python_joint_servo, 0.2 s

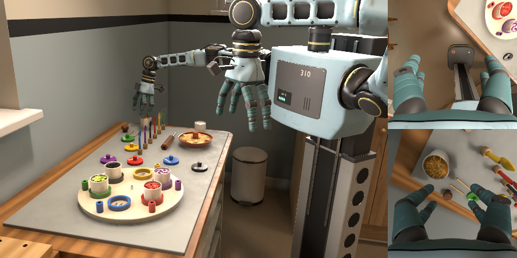R joints 87 93 -99 53 -72 70 44, 349 -728 112, 25 1 -97, -4 100 0, 64, tips 19 -40 131, 19 40 131, -19 40 131, -19 -40 131. L joints 142 38 -119 106 -50 87 -33, 411 139 335, 0 0 -100, 0 -100 0, 112, tips 19 66 131, 19 -66 131, -19 -66 131, -19 66 131. Torso joints 669. Base. Camera 854 746 561, -44 -83 -33, -89 46 2
right.servo_j([1.521, 1.626, -1.728, 0.921, -1.253, 1.225, 0.765])
right.gripper.move(0.064)
right.move_thumb(0.019, -0.040, 0.131)
right.move_index(0.019, 0.040, 0.131)
right.move_middle(-0.019, 0.040, 0.131)
right.move_ring(-0.019, -0.040, 0.131)
left.servo_j([2.479, 0.656, -2.071, 1.846, -0.880, 1.523, -0.581])
left.gripper.move(0.112)
left.move_thumb(0.019, 0.066, 0.131)
left.move_index(0.019, -0.066, 0.131)
left.move_middle(-0.019, -0.066, 0.131)
left.move_ring(-0.019, 0.066, 0.131)
torso.move(0.669)
base.move(0.000, 0.000, 0.000)

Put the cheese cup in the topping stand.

right.servo_j([1.488, 1.653, -1.760, 0.844, -1.181, 1.172, 0.766])
right.gripper.move(0.065)
right.move_thumb(0.019, -0.041, 0.131)
right.move_index(0.019, 0.041, 0.131)
right.move_middle(-0.019, 0.041, 0.131)
left.servo_j([2.478, 0.655, -2.072, 1.844, -0.881, 1.523, -0.582])
